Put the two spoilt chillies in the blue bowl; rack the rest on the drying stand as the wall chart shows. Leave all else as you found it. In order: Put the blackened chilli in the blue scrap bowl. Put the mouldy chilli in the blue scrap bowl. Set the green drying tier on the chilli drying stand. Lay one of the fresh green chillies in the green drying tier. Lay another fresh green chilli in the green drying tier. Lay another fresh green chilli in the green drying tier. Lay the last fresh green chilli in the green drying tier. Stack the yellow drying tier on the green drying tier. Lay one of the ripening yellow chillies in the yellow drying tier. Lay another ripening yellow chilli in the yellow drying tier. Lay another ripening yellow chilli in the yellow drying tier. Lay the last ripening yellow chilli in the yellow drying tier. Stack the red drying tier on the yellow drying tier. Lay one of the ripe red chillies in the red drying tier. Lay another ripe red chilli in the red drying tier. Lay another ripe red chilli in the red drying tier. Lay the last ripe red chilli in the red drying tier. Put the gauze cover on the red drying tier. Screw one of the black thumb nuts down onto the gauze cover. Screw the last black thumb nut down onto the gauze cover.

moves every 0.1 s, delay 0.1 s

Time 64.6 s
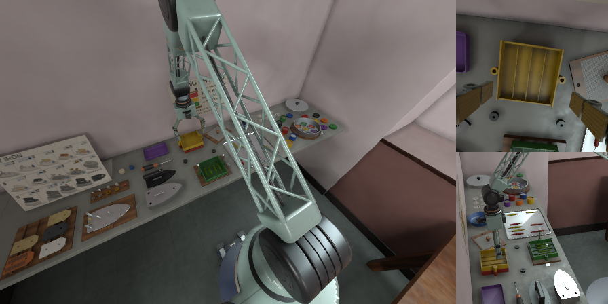C549 R433681451502600498590499544164e472508382 E472549

R480514526
R490518513502500502500
R497512504
hold
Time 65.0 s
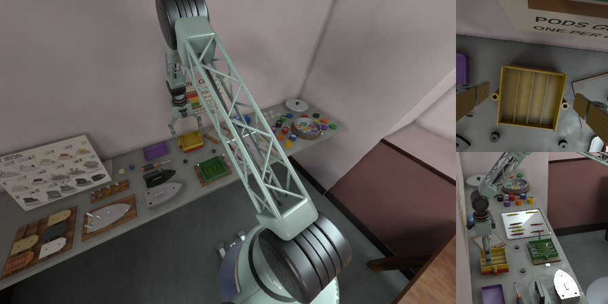C549 R426687460501600498590500544168e467520388 E472549

hold
R501500500
hold
hold
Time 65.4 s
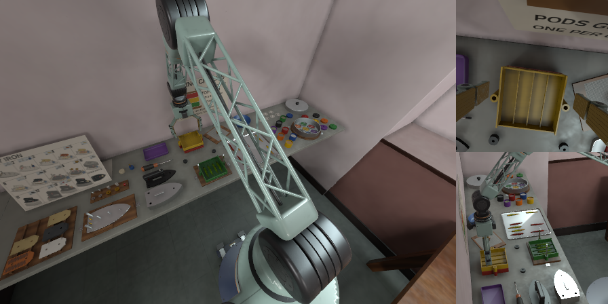C549 R426687460500600500590500544168e468520388 E472549

R500507500
R500514500
R500519500
R500518500
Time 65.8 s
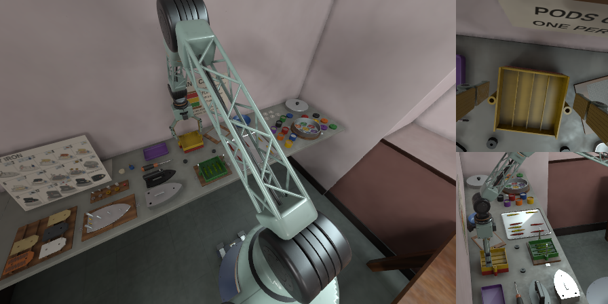C549 R426691460500600500590500544168e467522389 E472549

R500514500
R500510500
R500505500
hold
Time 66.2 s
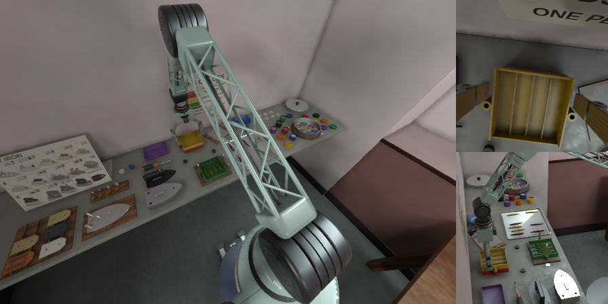C549 R426697461500600500590500544168e466526391 E472549

hold
R500499500500500500474
hold
hold
hold
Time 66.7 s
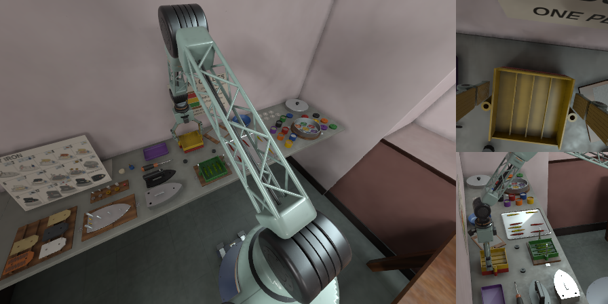C549 R426697461500600500590500544163e466526391 E472549

hold
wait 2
R500500500500500500492
hold
hold
